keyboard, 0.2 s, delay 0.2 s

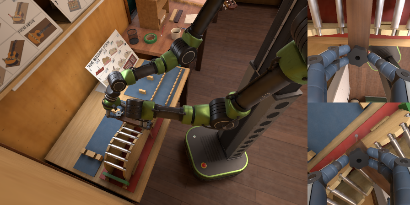R -279 825 496, 5 100 2, 83 -5 56, 32, tips 0 -26 145, 12 23 146, -12 23 147. L -113 826 433, -2 100 -5, 44 5 90, 31, tips 0 25 144, 12 -24 147, -12 -23 146. Base. Camera 1846, -8 83 56, 99 10 0

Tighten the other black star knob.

R> d1 q23 z5 index 0 1 0 middle 0 1 0 L> q23 z3 thumb 0 -1 -1
